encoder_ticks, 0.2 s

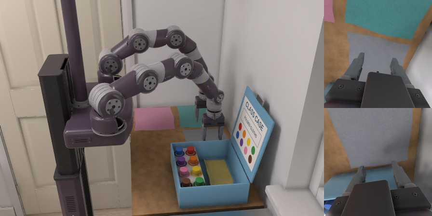R joints -27 72 1 68 -1 40 -62, 519 42 91, 0 -1 -100, 100 0 0, 66. L joints 3 55 20 76 0 29 87, 518 217 92, 0 0 -100, 100 0 0, 67. Torso joints 876. Base. Camera 162 -1272 1009, 8 87 -49, 100 -10 -1
1741,2867,2056,2820,2039,2499,1341,66,2087,2678,2272,2910,2046,2377,3037,67,876,0,0,2048

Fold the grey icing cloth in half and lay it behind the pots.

1743,2920,2062,2780,2040,2474,1338,66,2085,2734,2278,2873,2043,2347,3041,67,876,0,0,2048
